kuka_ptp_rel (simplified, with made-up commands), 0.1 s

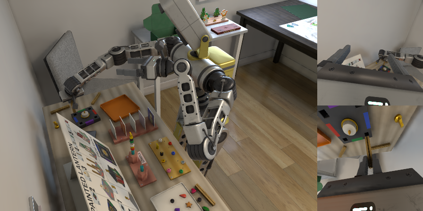R joints 86 20 -94 46 -122 95 -72, 620 -316 134, 9 -56 -82, 99 15 0, 14. L joints 72 39 -21 132 -121 76 25, 426 98 514, 78 -62 -7, -62 -76 -19, 110. Torso joints 468. Base. Camera 678 885 1003, -34 -69 -64, -89 45 -1

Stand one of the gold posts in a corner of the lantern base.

R: PTP_REL {A1 -0.17, A2 -0.16, A3 -0.05, A4 -0.32, A5 -0.04, A6 -0.24, A7 -0.03}
R: GRIP(0.5)
